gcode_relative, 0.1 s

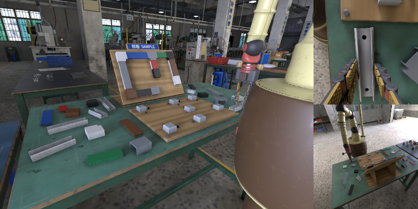R 267 -287 28, 0 0 -100, 98 -19 0, 35. Base. Camera 98 597 307, 61 -71 -36, -75 -66 2

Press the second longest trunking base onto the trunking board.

G91 G1 X2.1 Y2.0 Z17.2 A0.0 B0.0 C0.0 S1.3
